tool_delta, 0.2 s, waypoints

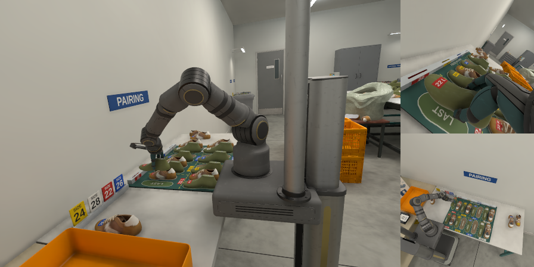R -240 360 898, -21 97 12, 26 -6 96, 36, tips 13 14 105, 18 62 105, 3 63 105. Base. Camera 464, -2 24 97, 100 9 0

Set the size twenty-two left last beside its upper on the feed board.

R498499507500500500486t502525494i499484496m500491498 B500500500
